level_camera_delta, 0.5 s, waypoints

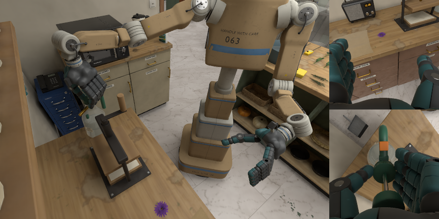R -355 548 620, 1 100 1, 96 -1 -27, 44, tips 0 -36 180, 43 34 183, 14 34 183, -14 34 183, -43 34 183. L 309 632 351, -86 39 -33, -31 12 94, 153, tips 0 91 181, 43 -87 184, 14 -87 184, -14 -87 184, -43 -87 184. Camera 797, 1 71 70, 100 -1 0

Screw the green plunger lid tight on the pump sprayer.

R579452524498473496485t500520494i500490498m500490498r500490498l500490498 L501500501500500500489t500495502i500503501m500503501r500503501l500503501
